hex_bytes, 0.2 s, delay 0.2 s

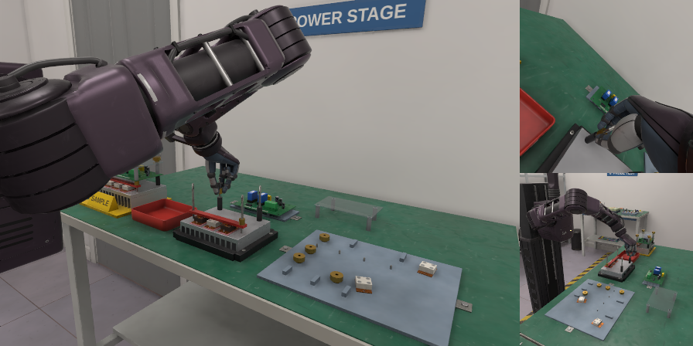R -91 231 767, 0 100 0, 55 0 83, 5, tips 13 31 104, 20 49 105, 6 49 105, -8 35 49, -18 34 44. Base. Camera 324, 1 24 97, 100 -2 0

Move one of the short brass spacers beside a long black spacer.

7FA7FE803800800800DF77FF7B8801803835803800834801800800800800800800800800800
